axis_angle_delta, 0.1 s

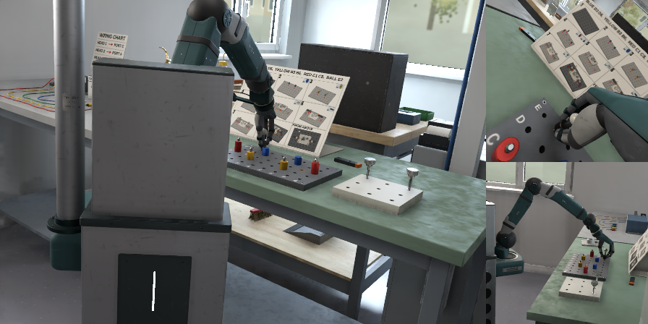R 562 -280 901, 0 0 -100, 86 -51 0, 14, tips 15 32 124, 21 61 125, 4 61 125. Base. Camera -976 -55 1272, 96 -10 -28, -8 -99 9

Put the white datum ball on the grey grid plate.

position: 0.0 0.0 -0.3; gripper: 0.0; thumb: 0.1 1.4 -0.4; index: -0.1 -0.9 -0.3; middle: 0.0 -0.5 -0.2
base: 0.0 0.0 0.0
